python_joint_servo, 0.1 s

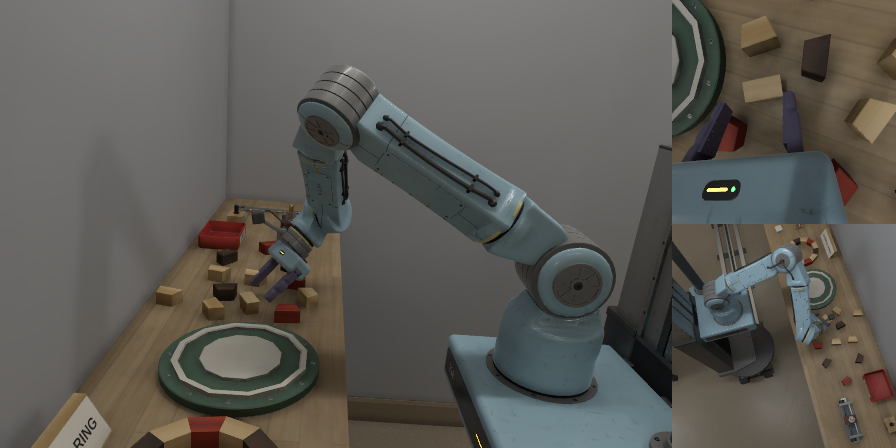R joints 4 57 -50 116 77 95 6, 536 -223 898, 66 35 -67, 47 -88 0, 64. Torso joints 536. Camera 426 729 1315, -3 -96 -29, -100 1 8
arm.servo_j([0.065, 0.986, -0.878, 2.033, 1.343, 1.662, 0.101])
arm.gripper.move(0.064)
torso.move(0.536)

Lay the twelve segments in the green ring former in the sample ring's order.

arm.servo_j([0.052, 1.023, -0.876, 2.015, 1.368, 1.674, 0.096])
